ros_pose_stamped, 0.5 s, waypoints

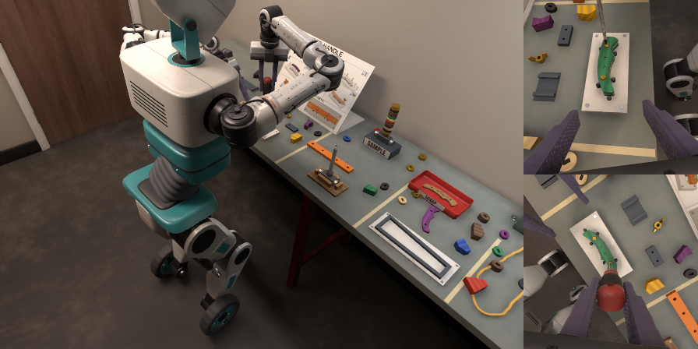R 418 13 207, 1 0 -100, 70 -72 0, 33. L 412 161 70, 6 -57 -82, -99 -10 0, 90. Base. Camera -446 -780 889, 53 49 -70, 71 -71 5
right_pose: {position: {x: 0.4185, y: 0.0132, z: 0.2066}, orientation: {x: 0.927, y: 0.375, z: 0.003, w: 0.001}}
right_gripper: {position: 0.0327}
left_pose: {position: {x: 0.4118, y: 0.1609, z: 0.0704}, orientation: {x: 0.708, y: -0.638, z: 0.223, w: 0.202}}
left_gripper: {position: 0.0901}
base: {forward: 0.0000, left: 0.0000, turn_left: 0.000}

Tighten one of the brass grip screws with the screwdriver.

right_pose: {position: {x: 0.4188, y: 0.0131, z: 0.1974}, orientation: {x: 0.939, y: 0.343, z: 0.001, w: 0.001}}
right_gripper: {position: 0.0000}
left_pose: {position: {x: 0.4118, y: 0.1609, z: 0.0702}, orientation: {x: 0.709, y: -0.638, z: 0.222, w: 0.203}}
